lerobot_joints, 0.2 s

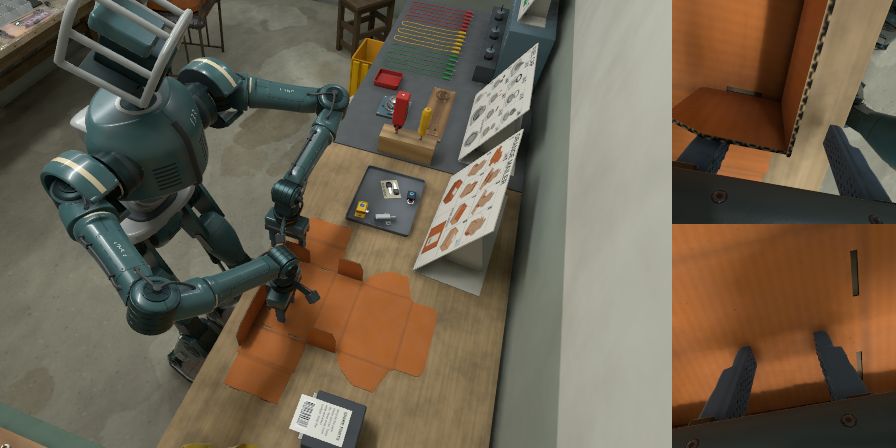R joints 86 24 -109 95 -95 70 -117, 445 -78 15, 1 0 -100, 17 -99 0, 51. L joints 84 32 -106 118 77 -74 6, 351 83 35, 0 -3 -100, -99 -14 0, 72. Torso joints 377. Base. Camera 804 -584 1100, -27 58 -77, 88 47 5
{"right_j1.pos": 86.4, "right_j2.pos": 24.2, "right_j3.pos": -109.2, "right_j4.pos": 94.7, "right_j5.pos": -95.5, "right_j6.pos": 69.6, "right_j7.pos": -117.5, "right_grip.pos": 46, "left_j1.pos": 84.2, "left_j2.pos": 32.3, "left_j3.pos": -105.7, "left_j4.pos": 117.6, "left_j5.pos": 76.7, "left_j6.pos": -73.9, "left_j7.pos": 5.6, "left_grip.pos": 66, "t1.pos": 377.3, "forward.pos": 0.0, "left.pos": 0.0, "turn_left.pos": 0.0}

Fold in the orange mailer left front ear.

{"right_j1.pos": 85.0, "right_j2.pos": 24.0, "right_j3.pos": -109.6, "right_j4.pos": 93.7, "right_j5.pos": -96.1, "right_j6.pos": 68.1, "right_j7.pos": -118.1, "right_grip.pos": 46, "left_j1.pos": 82.8, "left_j2.pos": 29.8, "left_j3.pos": -103.8, "left_j4.pos": 114.6, "left_j5.pos": 76.6, "left_j6.pos": -71.4, "left_j7.pos": 5.1, "left_grip.pos": 57, "t1.pos": 376.4, "forward.pos": 0.0, "left.pos": 0.0, "turn_left.pos": 0.0}
